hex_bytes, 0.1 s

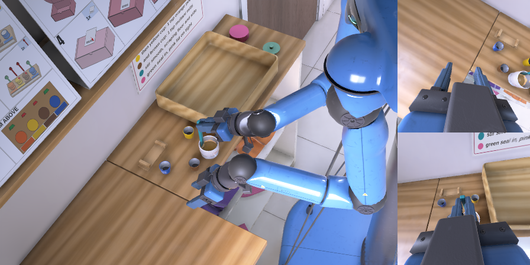R -122 1409 1102, -78 48 40, 45 0 89, 11. L -148 1436 873, -63 76 14, 22 0 98, 54. Base. Camera 1554, -8 79 60, 100 10 0

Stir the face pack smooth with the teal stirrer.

7E38757B6800800800FFF8008008008008008006D8800800800
